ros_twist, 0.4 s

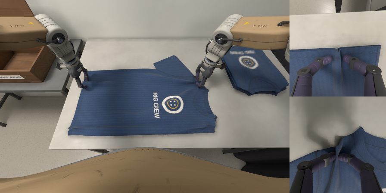R 485 -289 14, 0 0 -100, -100 -1 0, 1, tips 0 -11 141, 0 7 139. L 482 322 15, 0 0 -100, 100 0 0, 22, tips 0 20 144, 0 -19 144. Base. Head 0 60. Camera 89 0 557, 49 0 -87, 0 -100 0

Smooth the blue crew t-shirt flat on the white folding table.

right_twist: {linear: {x: 0.000, y: 0.001, z: 0.003}, angular: {x: 0.00, y: 0.00, z: 0.00}}
right_gripper: {position: 0.001}
right_thumb: {thumb_x: 0.000, thumb_y: -0.025, thumb_z: 0.018}
right_index: {index_x: 0.000, index_y: 0.041, index_z: 0.030}
left_twist: {linear: {x: 0.000, y: 0.001, z: 0.000}, angular: {x: 0.00, y: 0.00, z: 0.00}}
left_gripper: {position: 0.000}
left_thumb: {thumb_x: 0.000, thumb_y: -0.009, thumb_z: 0.004}
left_index: {index_x: 0.000, index_y: 0.005, index_z: 0.006}
cmd_vel: {linear: {x: 0.000, y: 0.000}, angular: {z: 0.000}}
head: {pan: 0.00, tilt: 0.00}
